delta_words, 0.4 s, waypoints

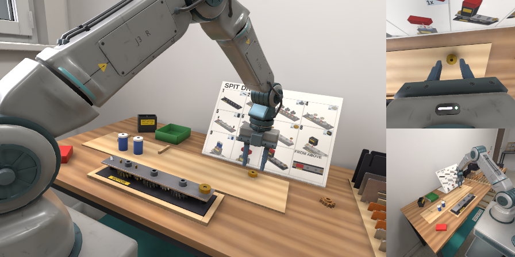R 219 321 646, 1 100 0, 90 -1 -43, 44. Base. Camera 1220, 3 32 95, 100 -9 0

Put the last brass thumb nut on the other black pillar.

R right 1 down 24 near 2 B500500500
